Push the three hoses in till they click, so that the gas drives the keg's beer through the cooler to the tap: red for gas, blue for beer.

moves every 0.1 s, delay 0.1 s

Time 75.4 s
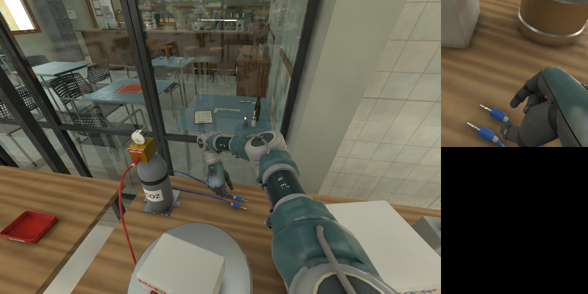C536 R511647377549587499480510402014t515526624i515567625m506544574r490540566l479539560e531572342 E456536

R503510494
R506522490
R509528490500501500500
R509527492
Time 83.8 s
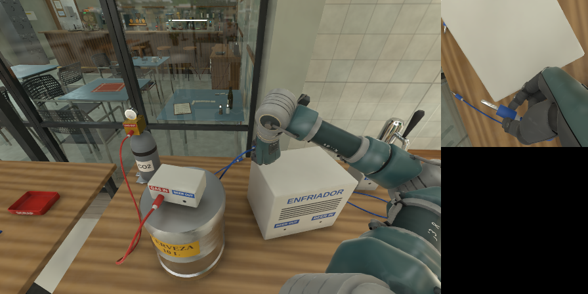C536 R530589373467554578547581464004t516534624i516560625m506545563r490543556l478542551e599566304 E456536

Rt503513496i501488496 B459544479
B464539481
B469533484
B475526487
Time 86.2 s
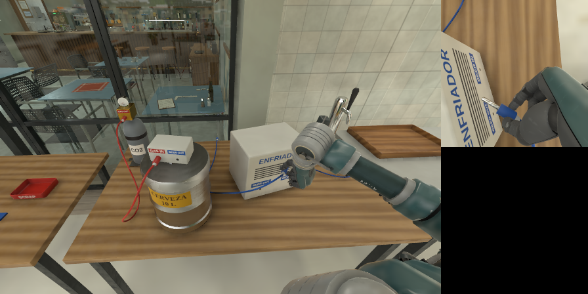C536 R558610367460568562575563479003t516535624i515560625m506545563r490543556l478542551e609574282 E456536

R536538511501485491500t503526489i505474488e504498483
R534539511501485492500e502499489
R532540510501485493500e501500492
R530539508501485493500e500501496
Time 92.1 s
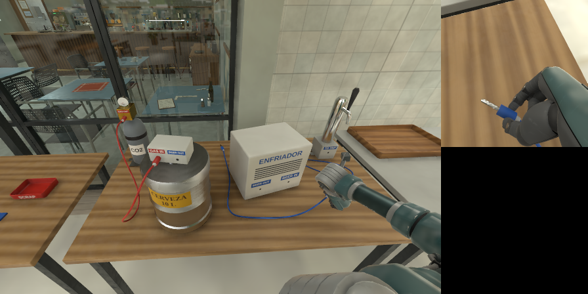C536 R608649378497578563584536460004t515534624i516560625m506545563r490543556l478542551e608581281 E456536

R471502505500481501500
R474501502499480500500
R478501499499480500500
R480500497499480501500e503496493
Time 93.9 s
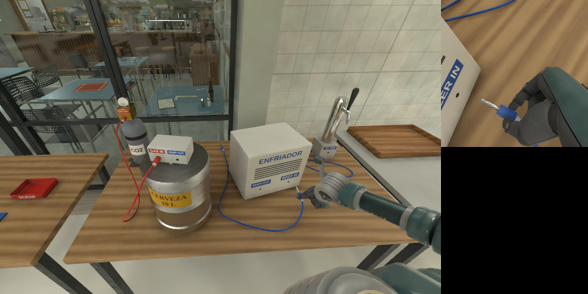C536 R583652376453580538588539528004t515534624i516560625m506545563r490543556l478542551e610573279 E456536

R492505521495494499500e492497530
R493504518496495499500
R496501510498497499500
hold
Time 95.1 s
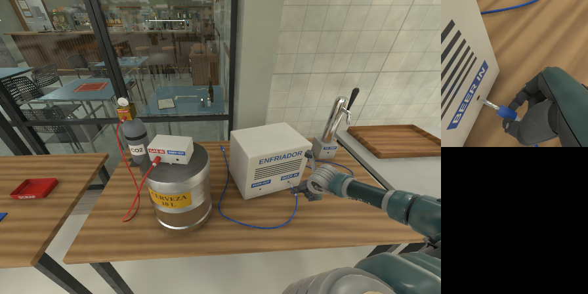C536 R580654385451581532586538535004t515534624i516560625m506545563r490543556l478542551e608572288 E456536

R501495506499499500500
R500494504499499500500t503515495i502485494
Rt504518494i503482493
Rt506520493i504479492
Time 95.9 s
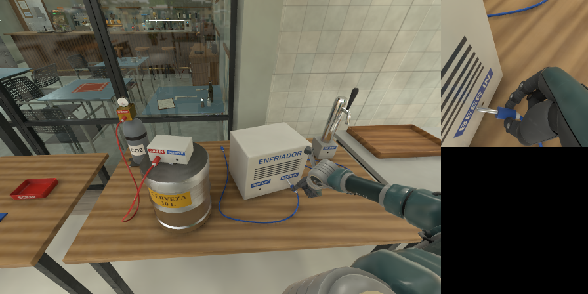C536 R580652387450581530585539535001t513536623i521559625m506545563r490543556l478542551e607571291 E456536

R504500488t509515495i501485494e503503491
R504500488t507513496i502490496e503504490
Rt504513496
Rt500513496
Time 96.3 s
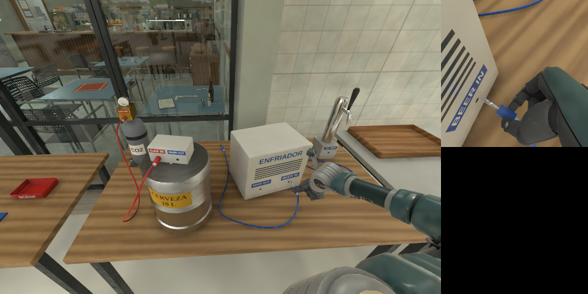C536 R582652384450581530585539535003t518534624i516559625m506545563r490543556l478542551e608571287 E456536

hold
hold
hold
R494502501
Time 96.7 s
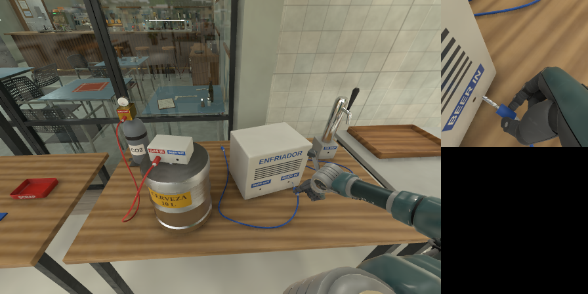C536 R582652383450581530585539535003t517534624i516560625m506545563r490543556l478542551e608572286 E456536

R489504504
R490503507
R495500508
R501496507498499499500
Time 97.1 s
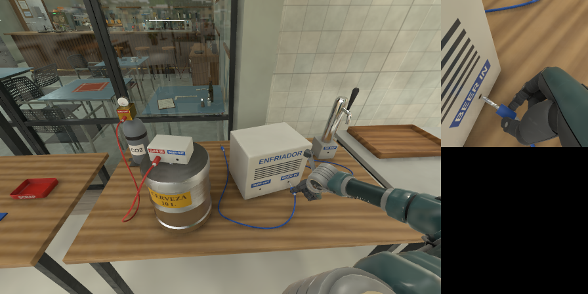C536 R579654385450581530585539535003t517534624i516560625m506545563r490543556l478542551e607571290 E456536

R504494504497499498500
R503496502
hold
hold
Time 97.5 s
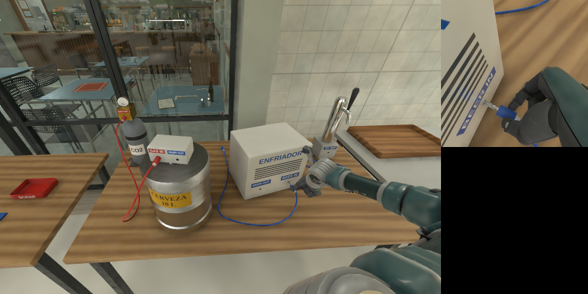C536 R580653387451583527585538535003t516534624i516560625m506545563r490543556l478542551e607570292 E456536

hold
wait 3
R500498498
hold
hold
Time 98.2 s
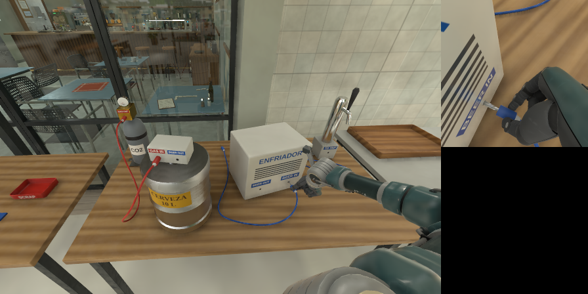C536 R580652387451583528585538535003t516534624i516560625m506545563r490543556l478542551e607570292 E456536

R499500499
Rt501511496i501490497
R499499501t501509497i501493498
R499498502t500507498i500494499
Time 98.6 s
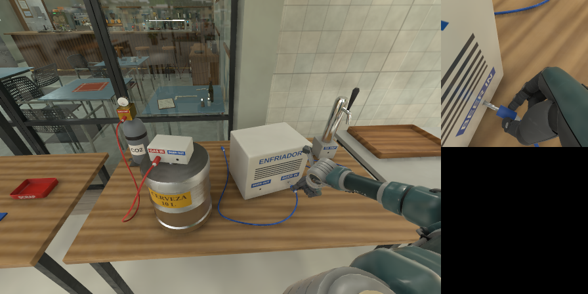C536 R580652387452583527586538535003t516534624i516560625m506545563r490543556l478542551e606570292 E456536

R498499501t501505499i500495499m500500501r500500501l500500501
R498501500t501504499i500495499m500500502r500499502
R498502499i501496499m500499503r500499503l501499502
R498502499m500499503l501499502
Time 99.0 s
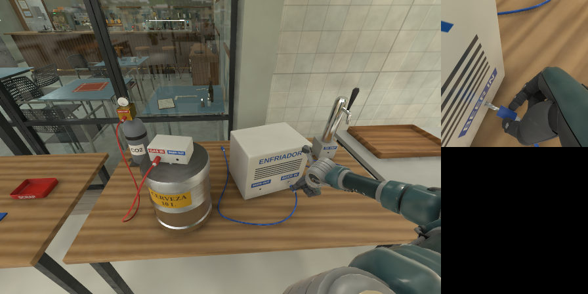C536 R580653388452583528586538535004t516534624i516560626m506544564r490542558l478541552e606570293 E456536

Rm500500503l501499502
Ri500496499m500500502r500500501
hold
R499500499
hold
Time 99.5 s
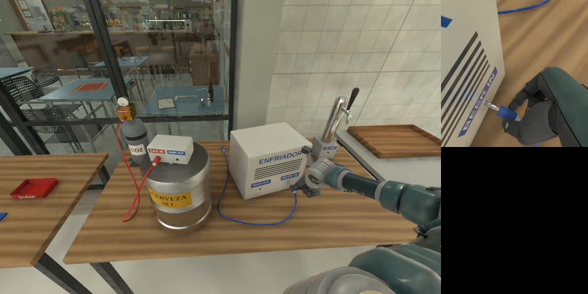C536 R580653388451583528585538535004t516534624i515561626m506544567r490542560l479540554e606570293 E456536

hold
R499500499
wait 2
R498502499
R497504498
R497504498
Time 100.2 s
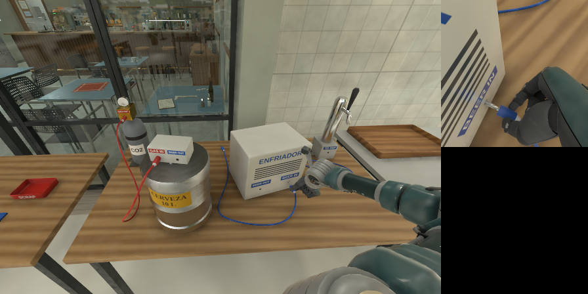C536 R580654388452583528586538535003t516534624i515561626m506544567r490542560l479540554e606570293 E456536

hold
Rt499504499m500500501
hold
Ri501494498
Rt498505499m500500499
hold
R497503499r500500499l500500499
R496504499e498504503
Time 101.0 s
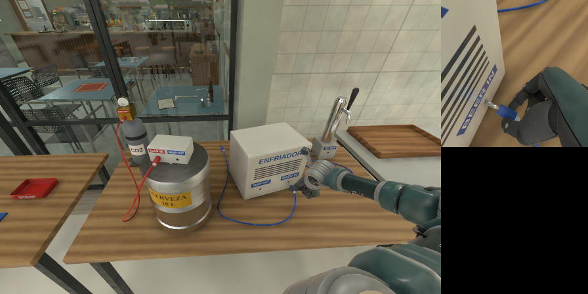C536 R579654388451583528586538535004t516533624i516560625m506544567r490542560l479540554e606570294 E456536

hold
hold
R498501499
Rt500504499i501496499
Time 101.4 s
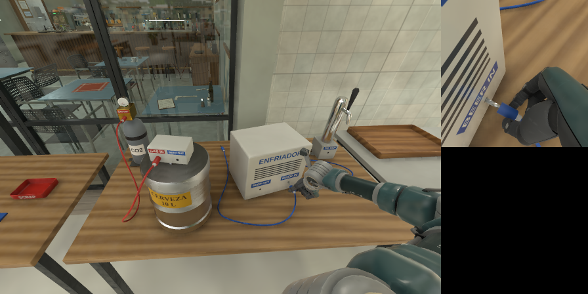C536 R579656387452583528586538535004t515534624i516560625m506544567r490542559l478540553e606571294 E456536

Rr500500501l500500501
Rm500500501
Rt500506498i500494498
Rt500511497i501489497
Rt501516494i502483494m500501498r500500499l501500499
Rt501516494i503483494m500500497r500501497l500501498
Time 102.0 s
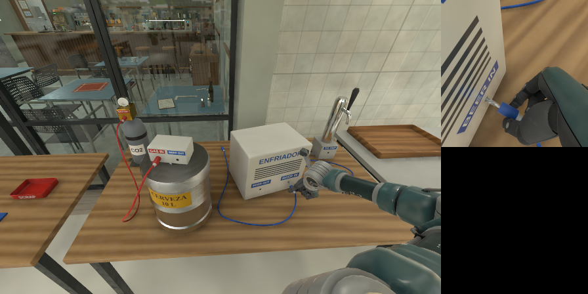C536 R579656387452583528586538535002t515535624i516560625m507544567r490542560l478540554e606571294 E456536

Rm500500497
Rm500500497l500501498
Rm500501498r499501498
R500498499
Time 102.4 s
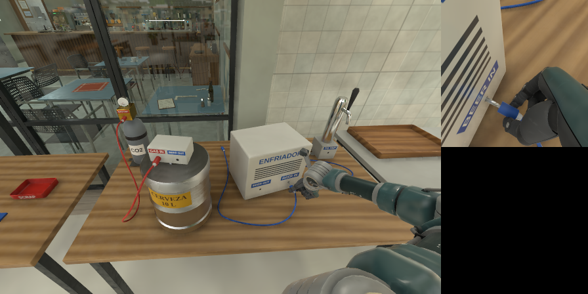C536 R579656387452583528586538535002t515535624i516559625m507544563r490543557l478542552e606571294 E456536

R500497499
R501497499
R500497499
R500497499
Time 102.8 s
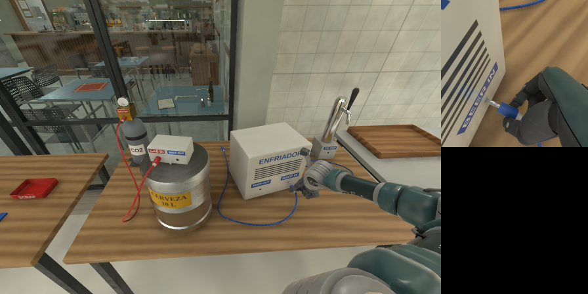C536 R579655387452583528586538535002t515535624i516560625m507545563r490543556l478542551e606571293 E456536

hold
hold
hold
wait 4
R500496499
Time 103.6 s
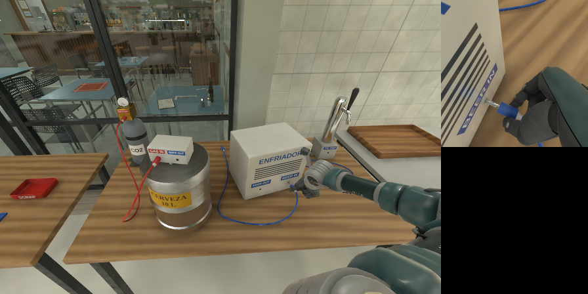C536 R579655387452583527586538535002t515535624i516560625m507545563r490543556l478542551e606571293 E456536

R500494498
hold
R499497499t502519493i504480492
Rt502513495i503486494m500500499
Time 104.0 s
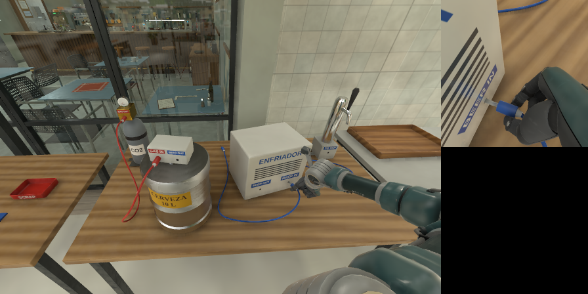C536 R579653387452583527586538535000t515539623i517556624m507545563r490543556l478542551e606571292 E456536

Rt502517494i502482492
Rt502522491i502477489
R498496499t503525488i505475487
R498494498t504527486i506472484
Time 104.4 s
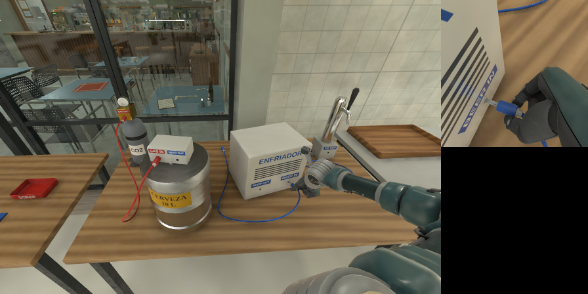C536 R579653387452583527586538535000t515540622i516555624m507545562r490543556l478542551e606571292 E456536

R496494500t504528485i506470483
R495493501t504527486
R494492503
R493492506501499501500
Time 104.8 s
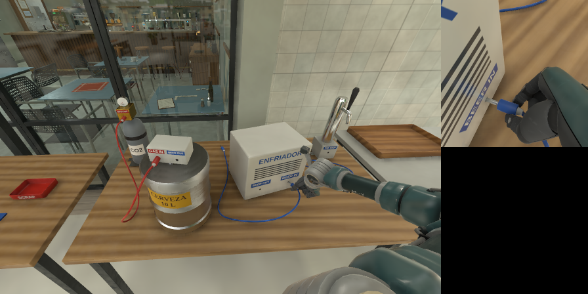C536 R578653386452583527586538534000t515542622i516556624m507545562r490543556l478542551e606570292 E456536

R492492508
R491492510t505527485
hold
hold
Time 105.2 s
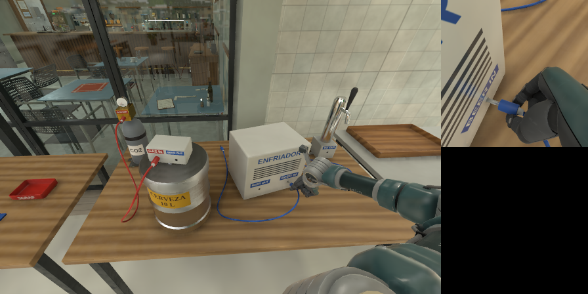C536 R577653388452584526586539533000t514542621i516557624m507545562r490543556l478542551e605570295 E456536

R492492509
hold
R492492508t505520490i505475488
R495493503t502507498i502491497
R498495498t500499500i500499500e502505494
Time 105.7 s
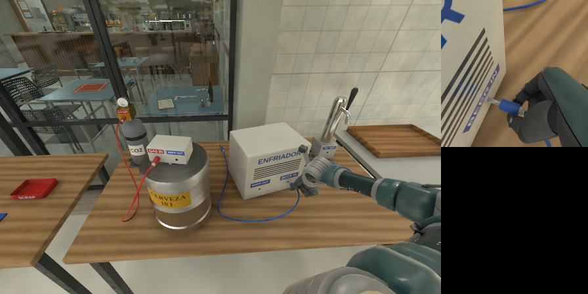C536 R577653388452583527586539533000t513543621i516558625m507545562r490543556l478542551e605570295 E456536

R498496498t500498500i500499499e502504494
R498497499
R499499500i501496499
R500501502i501494499
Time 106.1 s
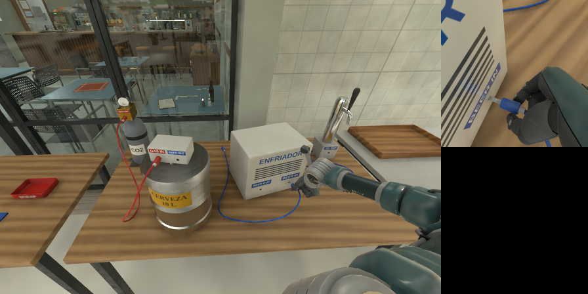C536 R578652387451583527585539535000t513541621i515563625m507545562r490543556l478542551e606571292 E456536

R501502502t502494503i500497500m500499511r501497510l501497508
R502503502t503502500i501491497m500499510r501497508l501498507
Rt504511497i503484494m500500505r500499503l501499503
Rt502510497i502489496m500500497r500500497l501501498
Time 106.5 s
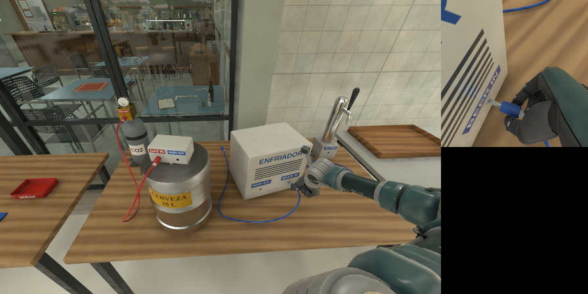C536 R579654388451583527585539535000t515539623i516557624m507544571r490540563l479539557e606571293 E456536

Rt501507498i501494498m500500497
Rt501505499i501496499m500500497r500500497l500500498
Rt500503499i500498499m500500497r500500497l500500498
Rt501501500i500499500l500500498
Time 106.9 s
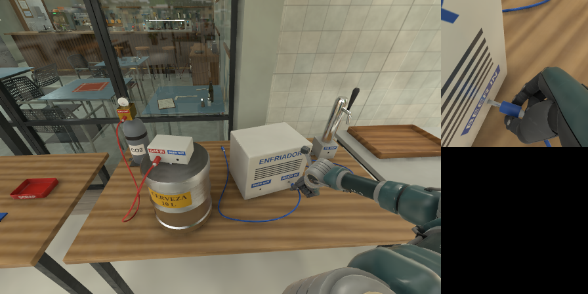C536 R579654388451583527585539535000t515539623i516557624m507544567r490541560l479540554e606571293 E456536

Rt501500500i499501500m500501498r499501499l500501499
Rt501499500i500501500m499500500
Ri500501500m499500502r500501502l500500501
R500500498t499500500m500499503r500500503l501499502
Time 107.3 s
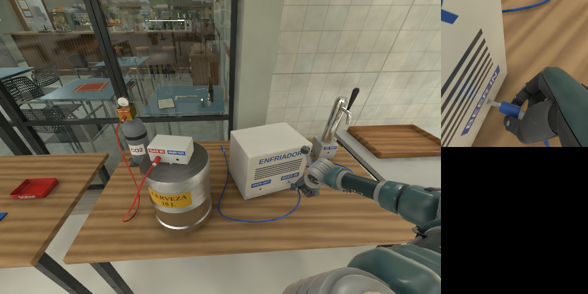C536 R579654388451583527585539535000t515537623i516558624m506544565r490541558l478541553e606571293 E456536

Rt500502500i500498500m500500503
hold
R500499499
hold
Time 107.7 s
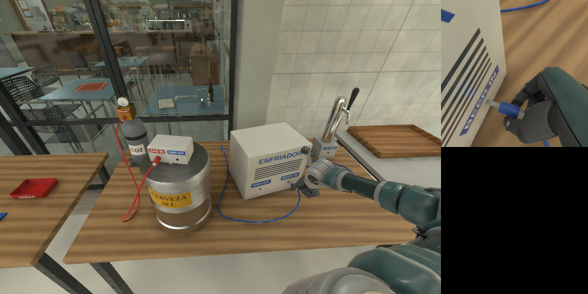C536 R579654388451583527585539535000t515537624i516558625m506544569r490541561l479540555e606571293 E456536

Rt501506498i501495498m500500499r500500499
Rt501510497i501491497m500500497r500501498l500501498
Rt501510497i501491497r500501497
Rm500500497l500501498
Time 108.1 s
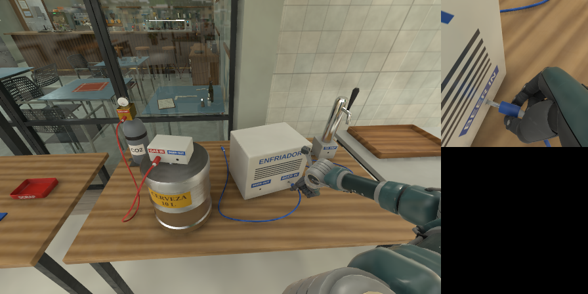C536 R579654388451583527585539535000t515539623i516556624m506544566r490542559l479540554e606571293 E456536

Rt501509497i501492497m500500497r500501497l500501498
hold
Rm500501498
hold
hold
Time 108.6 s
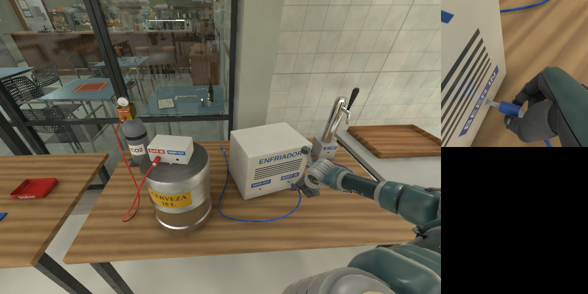C536 R579654388451583527585539535000t515540623i516556624m507545563r490542556l478541552e606571293 E456536

hold
R500498500t501507498i501494498
Rt500502499i500498499
R501499500t500499500i500501500
R501499501t500499500i500501500
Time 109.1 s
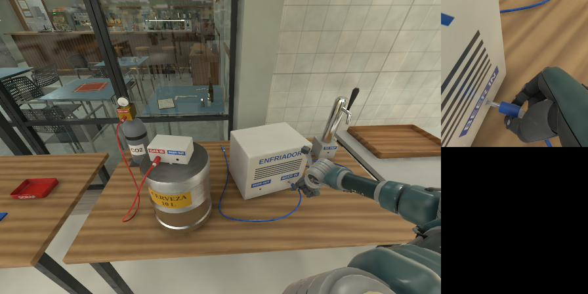C536 R580654388451583527585539535000t514538623i516557624m507545563r490542556l478541552e606571293 E456536

Ri500501500
hold
R500499499
Rt502502499
R500499499
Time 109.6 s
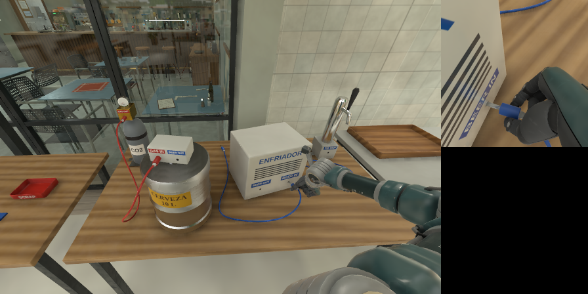C536 R580654388451583527585539535000t514536624i516558624m507545563r490542556l478541552e606570293 E456536

Rt502503499
Rt502503499
Rt503500499i500503500
Rt502495500i499506501m500498503r500499502l500499502
Rt502493500i499507501m500499504r500498506l501497503
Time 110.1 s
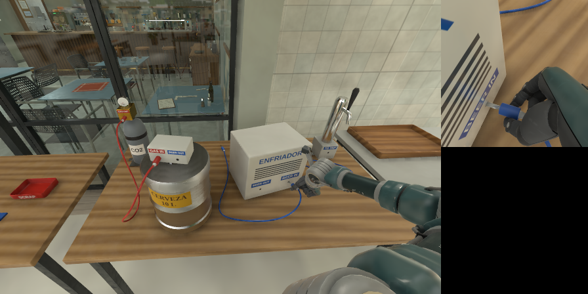C536 R580654388451583527585539535003t515534623i516561624m507545564r490542557l478541552e606570293 E456536

Rt502492501i499504501m500499507l501498505
Rt501495501
Rt499498501i500501500r500500502l500499503
Rm500500502r500500502l500500502
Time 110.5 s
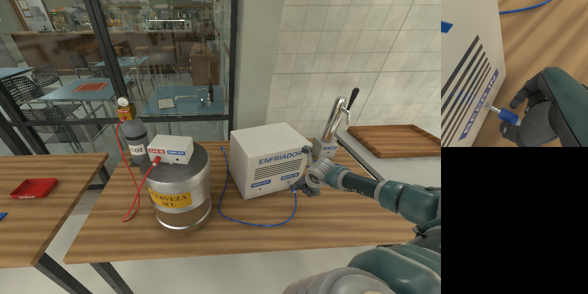C536 R580654389451583527585539535013t516527624i515565625m507543570r490540563l479538557e606570293 E456536

R500496498m500500502r500500502l500500502
R501493498t499501500m500500502r500500502
R502491498m500500502r500500502l500500501
R501492499m500500502
R500495499
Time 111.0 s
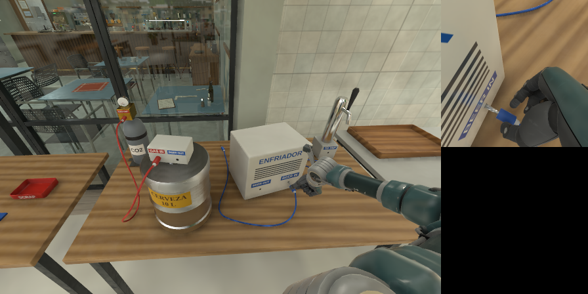C536 R581651388451583528585539535012t515528625i515566625m507543573r490540566l478539559e607570292 E456536

hold
hold
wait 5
R497503498501503500500
R495506497503506500500
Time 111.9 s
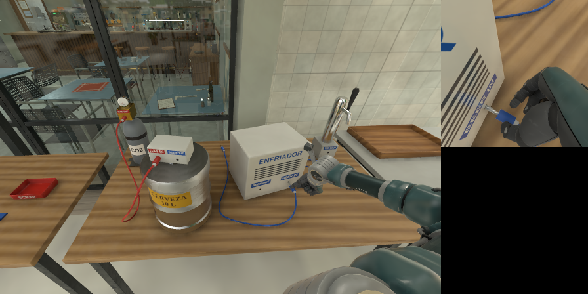C536 R581650388451583528585539535012t515528625i515566625m507543574r490540566l478539559e607570292 E456536

R493507497504507500500
R494506497503507500500
R496503498502505500500
hold
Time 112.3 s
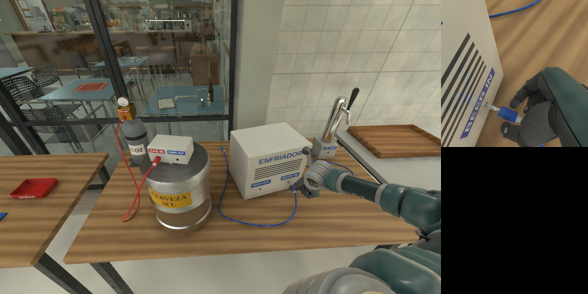C536 R579653388454581536588537528012t515528625i515566625m507543574r490540566l478539559e606571292 E456536

hold
Rt500503500i500498500
R499500499t500505500i500496500
Rt500505500
R499500499t500505500i500496500
